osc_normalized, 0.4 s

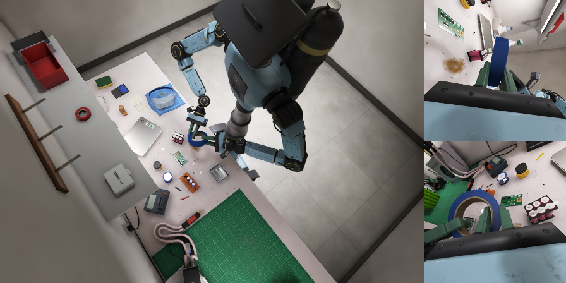R 300 -38 886, 67 59 -45, 50 -81 -32, 20. L 252 21 903, 71 -66 -24, -11 -44 89, 25. Camera 585 512 2213, -26 -32 -91, -88 47 8

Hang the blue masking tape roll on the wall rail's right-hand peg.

[0.000, 0.000, 0.000, 0.000, 0.000, 0.000, 0.75, 0.004, 0.003, 0.003, 0.003, 0.005, -0.001, 0.06]
